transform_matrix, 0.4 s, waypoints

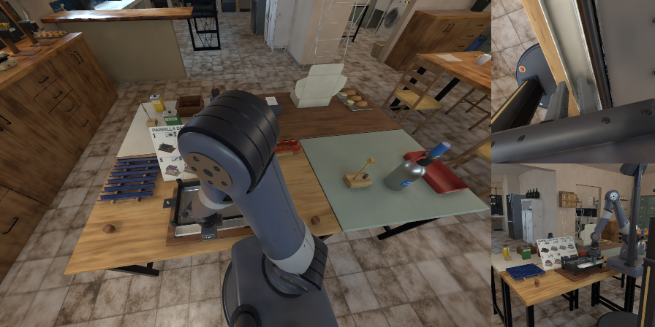R 225 244 115, 0 1 -100, 100 0 0, 16. Base. Head -8 52. Camera 15 144 793, 61 -9 -79, -14 -99 0
matrix: 0.005 1.000 0.001 0.225 1.000 -0.005 0.007 0.244 0.007 0.001 -1.000 0.115; gripper: 0.016
base: 0.000 0.000 0.000
head: -0.139 0.908

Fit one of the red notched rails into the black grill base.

matrix: 0.010 1.000 0.004 0.236 1.000 -0.010 0.005 0.237 0.005 0.004 -1.000 0.147; gripper: 0.019
base: 0.000 0.000 -0.001
head: -0.139 0.910
